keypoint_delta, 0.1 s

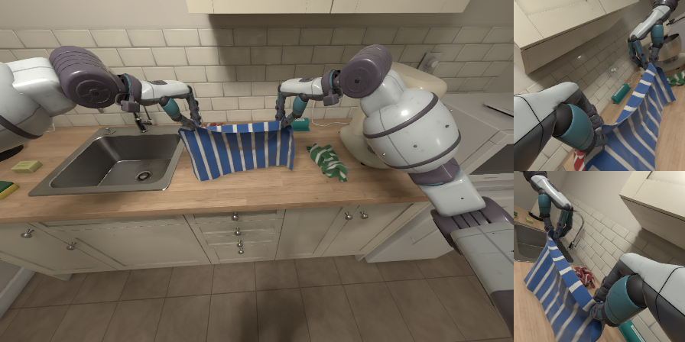R 82 278 519, -24 94 23, -67 -34 66, 0, tips 22 43 154, 30 63 155, 5 61 154. L -202 274 497, 20 94 29, -54 35 -77, 0, tips 21 -47 154, 29 -65 155, 6 -65 155. Base. Head -5 45. Camera 1448, 0 71 71, 100 0 0

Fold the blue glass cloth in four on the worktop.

R502487514495496507495495507t501516495i499490496m501496498 L496487514505496507505495507t501484495i499512495m500505498 B500500500
